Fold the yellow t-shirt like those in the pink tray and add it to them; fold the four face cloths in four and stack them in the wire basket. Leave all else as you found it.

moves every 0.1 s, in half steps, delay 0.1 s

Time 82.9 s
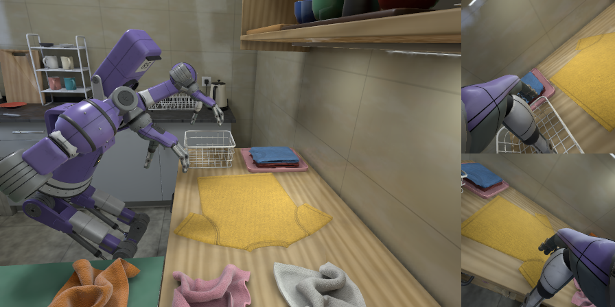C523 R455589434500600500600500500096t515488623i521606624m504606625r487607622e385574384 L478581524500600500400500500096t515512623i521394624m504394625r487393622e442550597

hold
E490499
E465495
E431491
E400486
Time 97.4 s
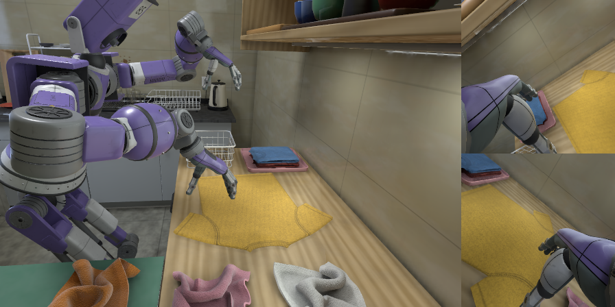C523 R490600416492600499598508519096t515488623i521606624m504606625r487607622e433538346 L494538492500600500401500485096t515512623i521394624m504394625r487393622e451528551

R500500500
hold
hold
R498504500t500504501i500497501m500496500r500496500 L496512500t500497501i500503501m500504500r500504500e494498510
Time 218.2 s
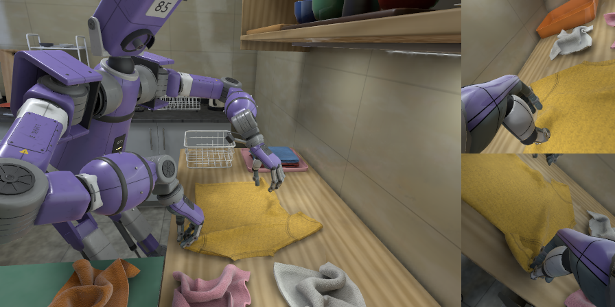C523 R472625396476597495595525519000t515542626i523553626m503551627r487547622e422556331 L532610445501600500418501558036t515479624i521429625m504428625r488428621e500548533

L436500487501472502500t500497500i500501500m500501500
L438500488501472502500t500503501i500498501m500499501
L446500489500476500500i500499500
L452502492500480500500e511512468
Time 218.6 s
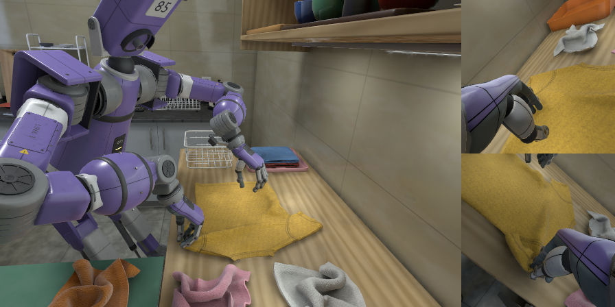C523 R472625396476597495595525519000t515542626i523553626m503551627r487547622e422556331 L518610443500600500408500539033t515476624i521429626m504429625r488428621e502552529

L462500494501486502500
L472500494501490502500
L485502496
hold
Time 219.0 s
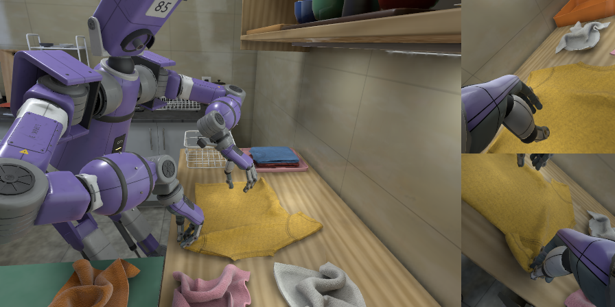C523 R472625396476597495595525519000t515542626i523553626m503551627r487547622e422556331 L511610441500600500405500530034t515477624i521429625m504428626r488428621e504554523

hold
L500500500
B499500501
R501500497500502500500 B498500503
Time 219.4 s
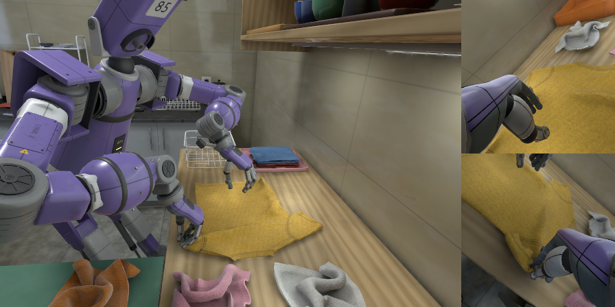C523 R472625396476597495595525519000t515542626i523553626m503551627r487547622e422556331 L510610441500600500405500530034t515477624i521429625m504428626r488428621e504554523

R502500495 B497499506
R503500492500504500500 B496498508
R504500489 B495498509
R503500488500504500500 B494498511
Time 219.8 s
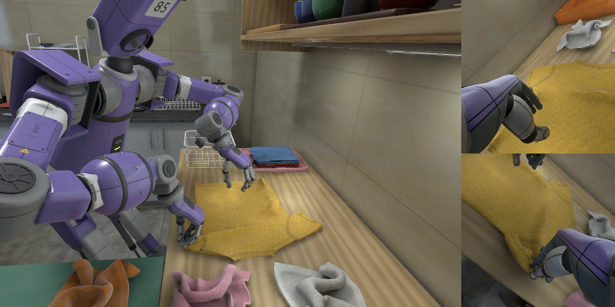C523 R472625396476597495595525519000t515542626i523553626m503551627r487547622e422555331 L509610443500600500404500528034t515477624i521429625m504428626r488428621e501554525

R503500488500506500500 B493498514
R504500485500508500500 B491497516
R505500482500508500500 B490496517
R505500481500508500500 B490496518
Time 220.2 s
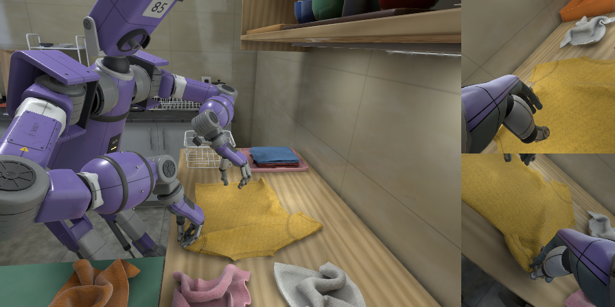C523 R472625396476597495595525519000t515542626i523553626m503551627r487547622e422554331 L505610448500600500403500524034t515477624i521429625m504428626r488428621e494554529

R506500478500508500500 B489496520
R506500478500508500500 B489496521
R507500478500508500500 B488496522
R507500478500510500500 B487496523
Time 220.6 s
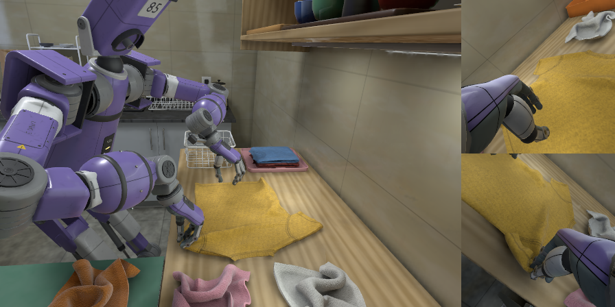C523 R472625396476597495595525519000t515542626i523553626m503552627r487547622e422553331 L501610454500600500402500518034t515477624i521429625m504428626r488428621e486554533

R507500477500510500500 B487495523
R507500477500510500500 B487495524
R507500475500510500500 B486495525
R507500475500510500500 B486495525
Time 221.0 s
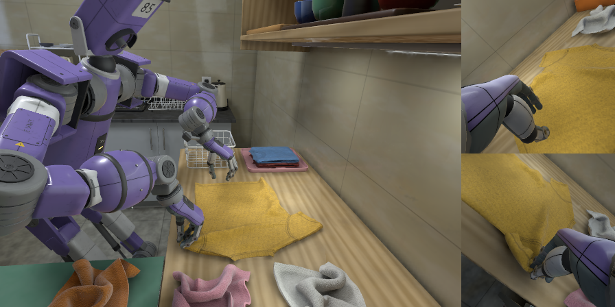C523 R472625396475597495595525519000t515542626i523553626m503552627r487547622e422552331 L495610460500600500401500511034t515477624i521429625m504428626r488428621e475554538

R506500476500510500500 B487495524
R507500476500510500500e490488494 B487495523
R507500478500510500500 B487495523
R508500478500510500500 B488496523
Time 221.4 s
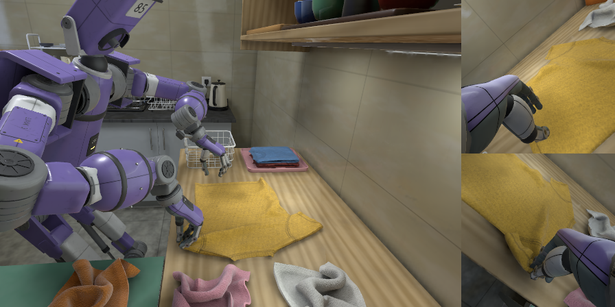C523 R472625395475597496595525518000t515542626i523553626m503552627r487547622e423550331 L488610467500600500400500503034t515477624i521429625m504428626r488428621e459554544

R506500479500508500500 B489496522
R507500479500508500500 B489496521
R507500481500508500500 B489496519
R506500483500506500500 B490497517
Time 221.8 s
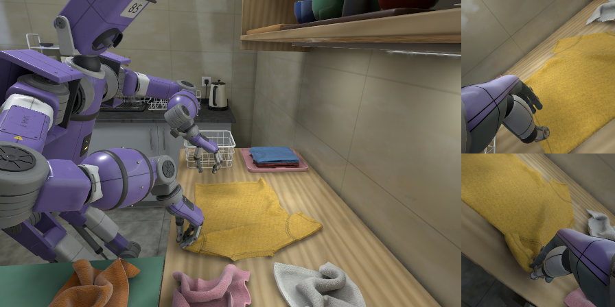C523 R472625395475597496595525518000t515542626i523553626m503552627r487547622e423549331 L482610472500600500400500498034t515477624i521429625m504428626r488428621e451554546

R504500485500506498500 B491497516
R504500485498506500500 B492497515
R503500488498506500500 B493497512
R505500490500504500500 B494498510
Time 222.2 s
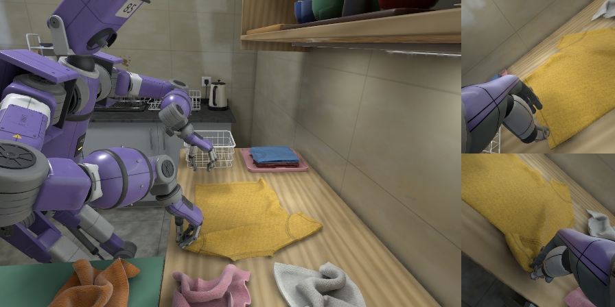C523 R472625395475597495595525518000t515542626i523553626m503552627r487547622e423549331 L477610475500600500400500493034t515477624i521429625m504428626r488428621e442554549

R503500492500504500500 B496499508
R504500494 B497499507
B498499505
R500500498
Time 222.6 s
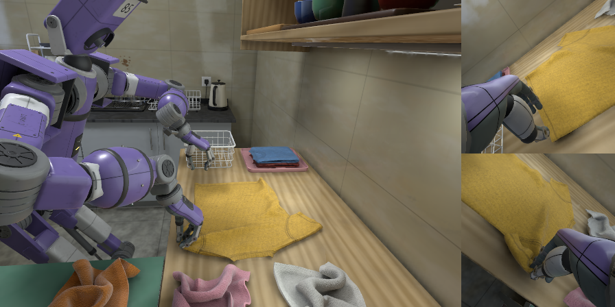C523 R472625395476597495595525518000t515542626i523553626m503552627r487547622e424548331 L475610477500600500400500491034t515477624i521429625m504428626r488428621e438554549

hold
hold
hold
hold
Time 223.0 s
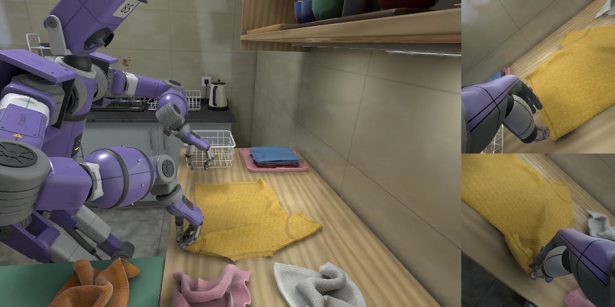C523 R472625395476597495595525518000t515542626i523553626m503552627r487547622e424548331 L475610477500600500400500490034t515477624i521429625m504428626r488428621e437554550

hold
hold
L502506500
L502512498
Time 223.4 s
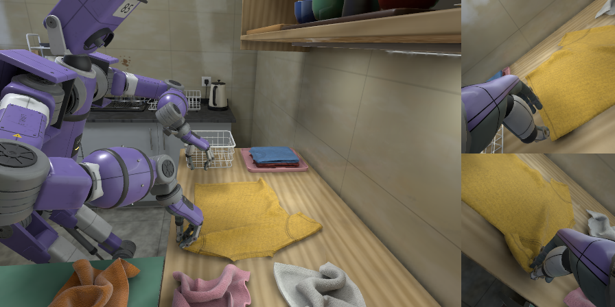C523 R472625395476597495595525519000t515542626i523553626m503552627r487547622e424548331 L475610477500600500400500490034t515477624i521429625m504428626r488428621e437555549

L502520496
L504526496
L504530496500498500500
L504532496
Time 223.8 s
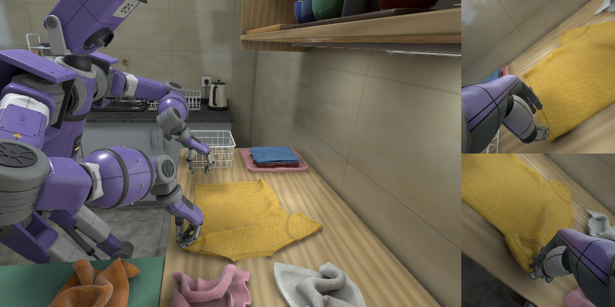C523 R472625395476597495595525519000t515542626i523553626m503552627r487547622e424548331 L476615476500600500400500490034t515477624i521429625m504428626r488428621e437557549

L504532498
L502532498
L500532498
L500534500e500512494
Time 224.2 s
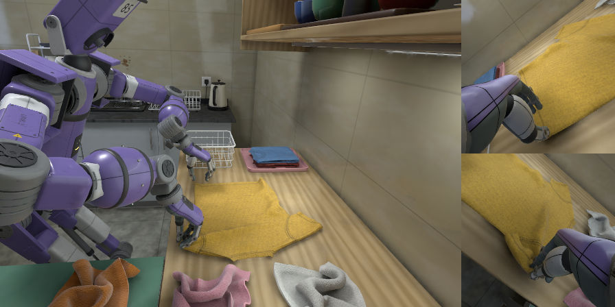C523 R472625395476597495595525519000t515542626i523553626m503552627r487547622e424548331 L476621476500600500401500490034t515477624i521429625m504428626r488428621e437561547

L500532500e500510496
L500528500e498510496
L500522500
L500516500
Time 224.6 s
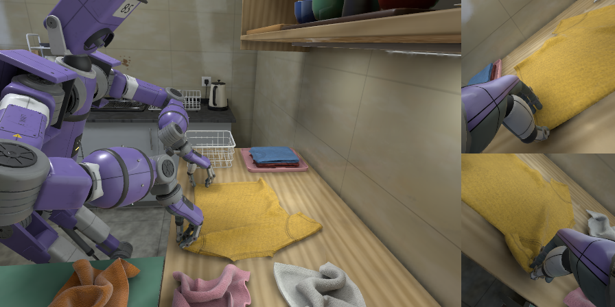C523 R472625395476597495595525519000t515542626i523553626m503552627r487547622e424548331 L476628476500600500401500490034t515477624i521429625m504428626r488428621e437563546

hold
L498504500
hold
Lm501500500
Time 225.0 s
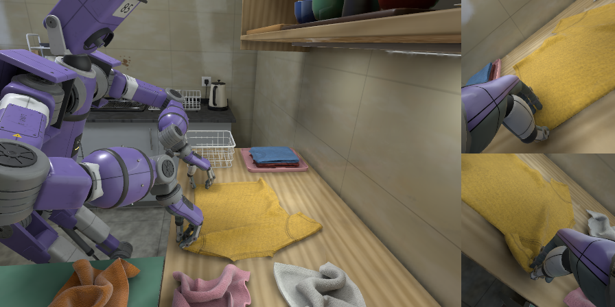C523 R472625395476597495595525519000t515542626i523553626m503552627r487547622e424548331 L476629476500600500401500490034t515477624i521429625m504429625r488428621e436564546

Lt500497500i500502500m501503500r500502500
L500504502t500495500i500504500m500505500r500505500
L502504502
L502504502t500496500i500504500m500505500r500505500
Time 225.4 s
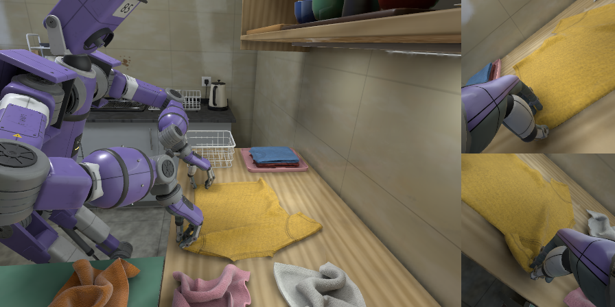C523 R472625395476597495595525519000t515542626i523553626m503552627r487547622e424548331 L477629476500600500401500490026t515473624i521432625m504433625r488432621e436564546

L502504502t500496500i500504500m500505500r500505500
Lt500496500i500504500r500505500
L502504500t500496500i500504500m500504500r500505500
Lt500496500i500504500m500504500r500505500
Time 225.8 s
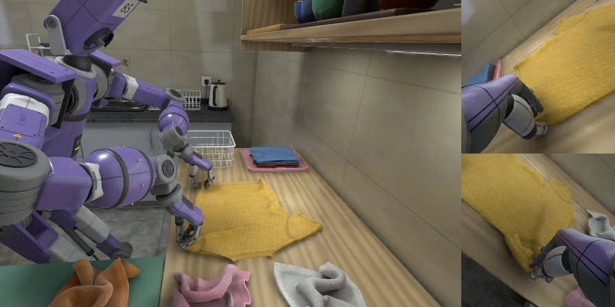C523 R472625395476597495595525519000t515542626i523553626m503552627r487547622e424548331 L477629476500600500401500490018t516469624i521436625m504437625r488437621e436564546

L502504500t499496500i500504500m500504500r500505500
Lt499496500i500504500m500504500r500505500
L500504502t500495500i500504500m500504500r500505500
L500504502t500495500i500504500m500504500r500505500
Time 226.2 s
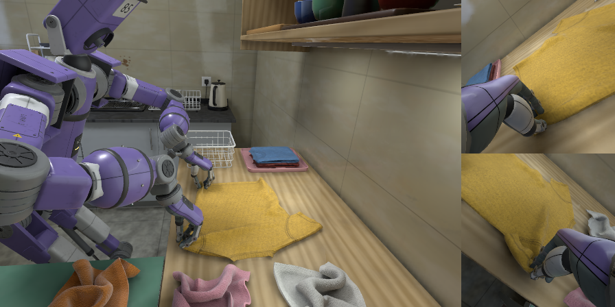C523 R472625395476597495595525519000t515542626i523553626m503552627r487547622e424548331 L478629476500600500401500490009t515465625i521440625m504442625r488443622e437564546

L502504502t500495500i500504500m500504500r500505500
Lt500494499i500504500m500504500r500505500
Lt500493500i500504500m500505500r500505500
Li500505500m500505500r500504500
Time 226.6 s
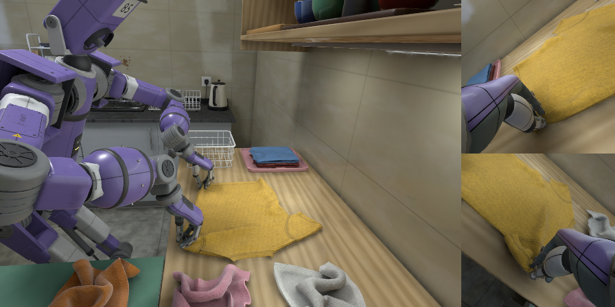C523 R472625395476597495595525519000t515542626i523553626m503552627r487547622e424548331 L478629476500600500401500490002t515461625i521444626m504446625r488450622e437564546

Lt500497499i500506500m500503500
Li500507499m500501499
Lt500494498m500502499
Lt500488497m500503499
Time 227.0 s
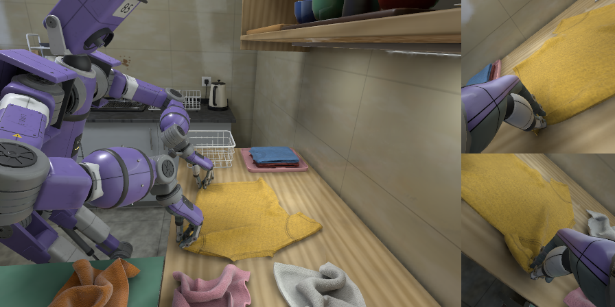C523 R472625395476597495595525519000t515542626i523553626m503552627r487547622e424548331 L479629476500600500401500490000t515463626i521448626m504447626r488453622e437564546

Lt501484495i499506497m500504498
L496504500t501481494i499508497m501505498
R498500502 L494502502500498500500
R494502504 L492498504
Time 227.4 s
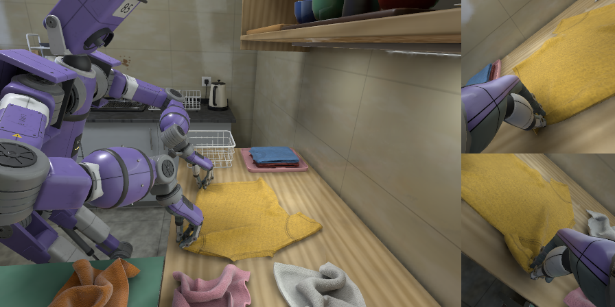C523 R472625396476597495595525518000t515542626i523553626m503552627r487547622e424548331 L478629476501600500401500489000t516461626i521446627m504447626r488453622e437564546

R490502507500500498500 L488494507500498502500
R486502509 L486490507500496502500
R484504509502500498500 L484492509500496500500i499510496
R485504511502500496500 L481498511500496500500
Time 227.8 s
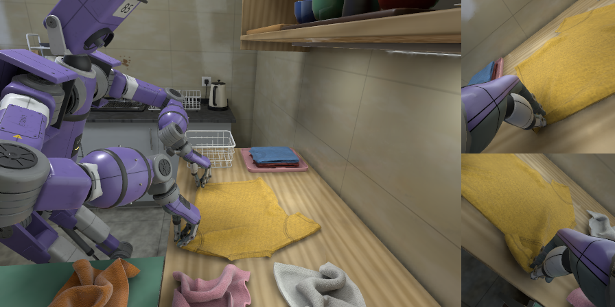C523 R470625397477597495595524519000t515542626i523553626m503551627r487547622e423549331 L476627477500600500401500487000t516461626i521446627m504447626r488453622e436564547

R485504511 L481500511500496500500
R485504511500500498500 L481500511500496500500
R486504509500500498500 L483502511
R486504509502500498500 L483504511502498500500
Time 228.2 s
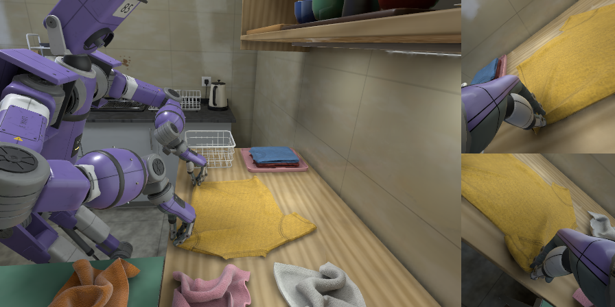C523 R467626399479598496596522519000t515542626i523553626m503551627r487547622e423549331 L472627479500600499401500485000t516460626i521446626m504447626r488453622e433564549

R488502507502500498500 L485502511
R492502504500500498500 L490502507500498500500e498496504
L496502502
R498500502
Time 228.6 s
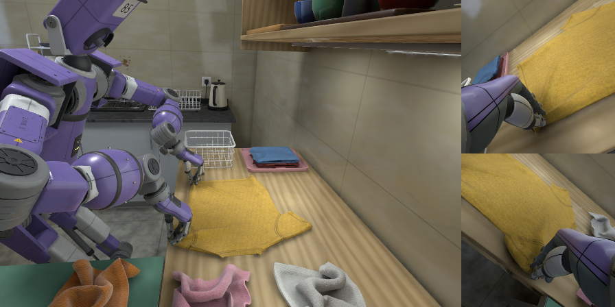C523 R465627401480598496596520519000t515542626i523553626m503551627r487547622e422550331 L469628481500600500401500483000t516460626i521446626m504447626r488453622e432564551

hold
hold
R500494500 L500496500500500502500
R500488500 L500494500500500504500
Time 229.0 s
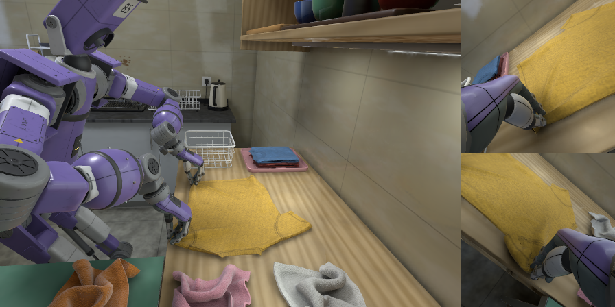C523 R464627401480598496596520519000t515542626i523553626m503551627r487547622e423550331 L469628481500600500401500483000t516460626i521446626m504447626r488453622e432564551

R502480500 L500490502498500506500
R504476500500502498500 L502490502498500506500
R508472500 L504488502498500506500
R510468501 L508484502498500508500
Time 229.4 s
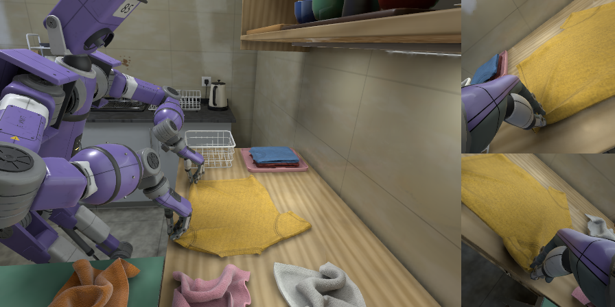C523 R465622401481598496596519518000t515542626i523553626m503552627r487547622e422549331 L469626481496600499401496483000t516460626i521446626m504447626r488453622e432563551

R516464503500502500500 L510482501499502510500
R522462503500502498500 L512482501499502510500
R530460504 L516482503499502512500
R536462504502502498500 L518482503499500512500
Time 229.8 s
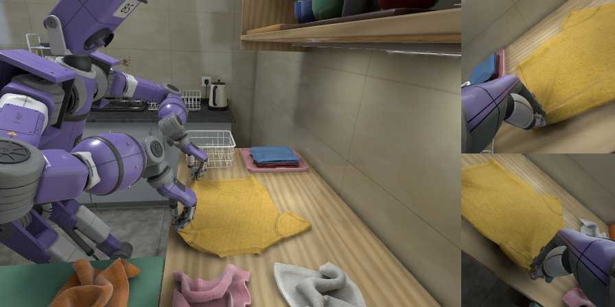C523 R469614401482598496597518517000t515542626i523553626m503552627r487547622e423547331 L471622482489599498402489484000t516460626i521446626m504447626r488453622e433560552

R542466506 L522484503499500512500
R544470505500502498500 L522486503499502512500
R550476505e529492514 L524488503499502512500
R554482505500502498500e531492516 L526490505497502512500
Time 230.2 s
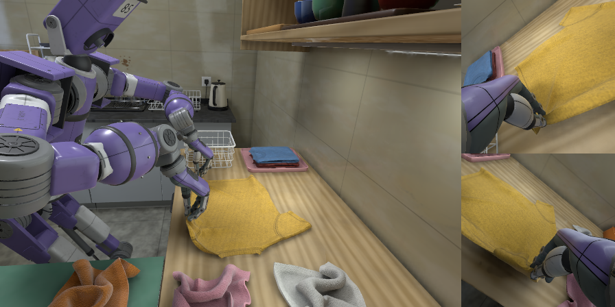C523 R478607402483599497597517516000t515542626i523553626m503552627r487547622e427546332 L475619482480598497403480485000t516460626i521446626m504447626r488453622e435556551

R556488507500502496500 L528494504497502512500
R554494507 L528496502499502512500e515486489
R556498507 L528498502499500512500
R556504505502502498500 L528502504499500512500
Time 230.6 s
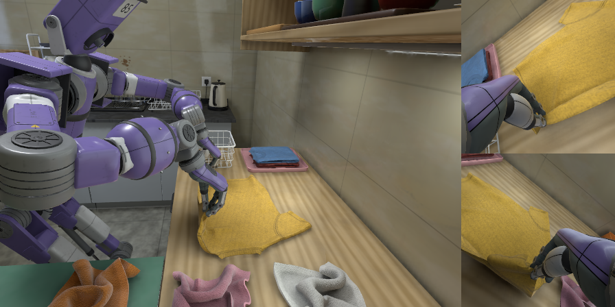C523 R490605404485599497598515515000t515542626i523553626m503552627r487547622e433545336 L481617483471595496405470487000t516460626i521446626m504447626r488453622e438553550

R556510507502502496500 L528504504499502512500
R554516507500502496500 L526506503499502512500
R550522505500502496500 L524510503499500512500
R548528505 L524512503499500512500
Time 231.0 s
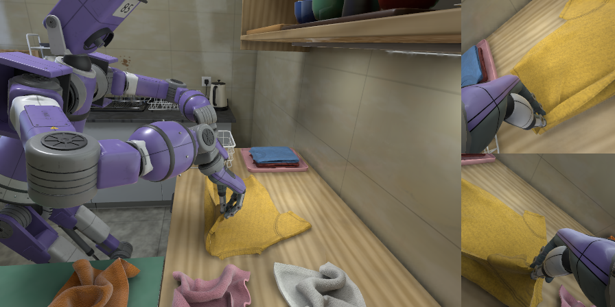C523 R502608405486599498598514514000t515542626i523553626m503552627r487547622e440547341 L486618484462592495409461488000t516460626i521446626m504447626r488453622e440553547

R542532506500502498500 L522516503499502512500
R538538504500502498500 L520516503497502510500
R532538502500502496500 L516518503497500510500
R524538503e513512515 L512518501499500510500
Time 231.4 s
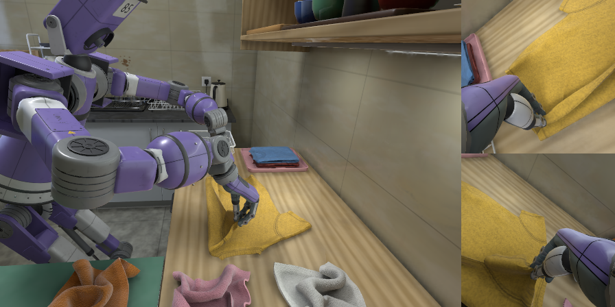C523 R511615406487599498598513512000t515542626i523553626m503552627r487547622e444551346 L491622484454588494412453489000t516460626i521446626m504447626r488453622e443554543

R518536503500502498500 L508516502501502510500
R514532501 L506514502500502508500
R508530500502502498500 L506514502498500508500
R504526502 L504514500498500506500
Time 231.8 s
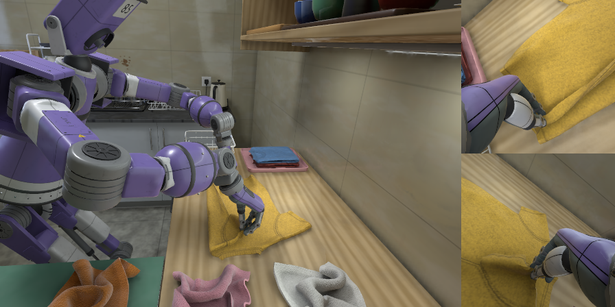C523 R515622406489599498599511511000t515542626i523553626m503552627r487547622e447554349 L492625485447585494416447490000t516461626i521446626m504447626r488453622e445556539

R502520502500500498500 L502510500500502504500
R500516500 L500508500500502504500
L500504500
R500504500
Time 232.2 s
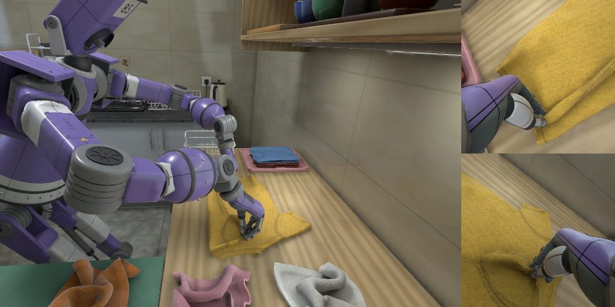C523 R515626407490599499599510511000t515542626i523553626m503552627r487547622e447556350 L492627485444583494418444491000t516461626i521446626m504447626r488453622e446557537

hold
hold
R500500500500500496500t502527490 L500498500500500498500t501484495i499509497
R500498500502500492500t501516494i498493497m501497497r500506501 L502498500502500494500t500492497i499503498m500499499r499494501
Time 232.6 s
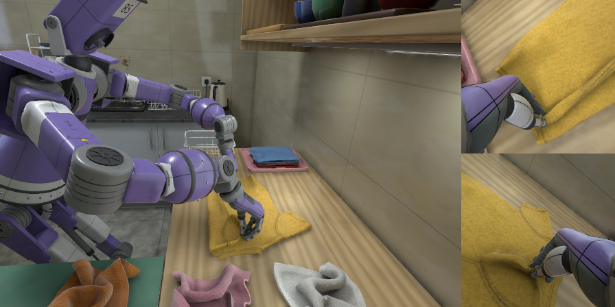C523 R516627407491600498599509511000t515542626i523553626m503552627r487547622e447557350 L493627484444583494418444491000t516460626i521446626m504447626r488453622e446557537

R500498500501500490500t500496498i498507499m500512499r499514501 L504496502501498488500t500506499i500491500m500489500r499485501e497490510
R502498500501500486500t500483499i499513499m501516499r500522500 L502496502501500486500t499516499i500484499m500487499r500478500
R502498502501500484500t500478499i499517499m501514499r500516500 L502496502501500484500t500519499i500483499m500485499r501485500
R502498502503500484500m500511499r501509499 L502496500501500484500t500513500i500490500m500490500r501491499
